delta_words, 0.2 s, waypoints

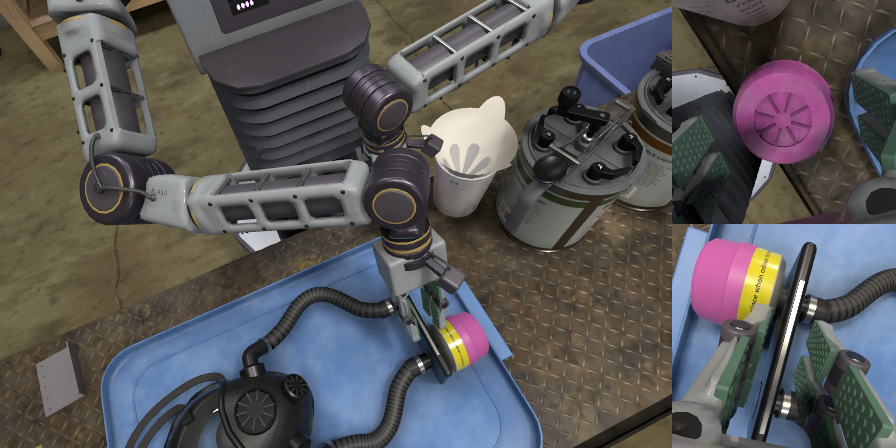R 70 620 189, 15 91 -39, -92 -2 -40, 30. L 50 642 433, 14 99 3, 18 1 -98, 99. Camera 720, -8 87 49, 100 9 0

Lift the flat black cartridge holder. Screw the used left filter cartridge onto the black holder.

R right 1 down 9 near 1 tipaway 0 L right 2 down 9 tipaway 0
